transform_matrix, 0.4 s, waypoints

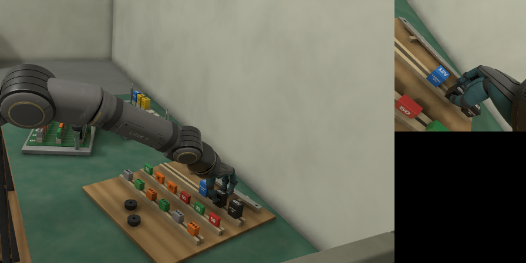R 697 -102 50, 16 3 -99, 97 20 16, 18, tips 12 22 105, 20 52 106, 6 53 105. Base. Camera 185 -837 590, 46 79 -39, 88 -46 11
matrix: -0.203 0.966 0.158 0.697 0.979 0.201 0.030 -0.102 -0.003 0.161 -0.987 0.050; gripper: 0.018; thumb: 0.012 0.022 0.105; index: 0.020 0.052 0.106; middle: 0.006 0.053 0.105
base: 0.000 0.000 0.000

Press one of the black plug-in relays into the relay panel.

matrix: -0.212 0.965 0.155 0.702 0.977 0.210 0.026 -0.086 -0.007 0.157 -0.988 0.093; gripper: 0.003; thumb: 0.014 0.034 0.102; index: 0.019 0.044 0.104; middle: 0.005 0.048 0.103
base: 0.000 -0.001 0.000
